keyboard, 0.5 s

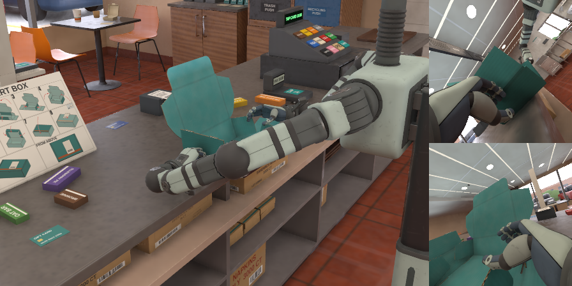R 141 617 1650, -62 20 -75, -77 -29 56, 49, tips 15 10 105, 18 72 105, 3 72 105, -10 74 102. L -51 666 1386, 40 63 66, -33 77 -54, 27, tips 13 -20 104, 17 -59 105, 3 -60 106, -11 -59 102. Base. Camera 1654, -1 39 92, 100 2 0

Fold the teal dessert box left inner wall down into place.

R> f2 z3 L> d1 w1 x1 middle 0 1 1
